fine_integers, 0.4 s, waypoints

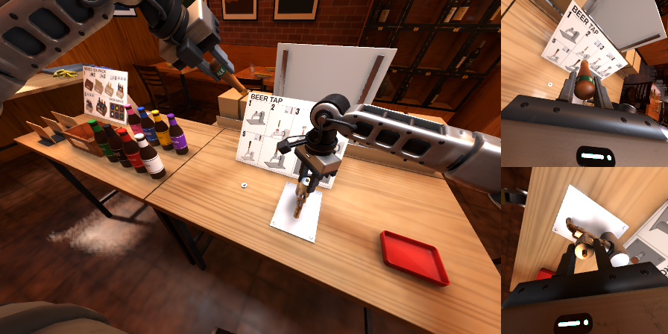R 473 -53 148, 0 0 -100, 83 56 0, 33. L 532 194 405, 65 -35 -67, 0 -88 47, 30. Base. Camera 121 21 498, 72 19 -67, 25 -97 0
47313,-5325,14755,-14752,-27720,13,3250,53181,19359,40488,25079,2366,9322,3018,0,0,0

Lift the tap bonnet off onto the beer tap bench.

47078,-5519,19145,-14911,-27632,12,88,53174,19356,40505,25073,2365,9328,0,2,0,0
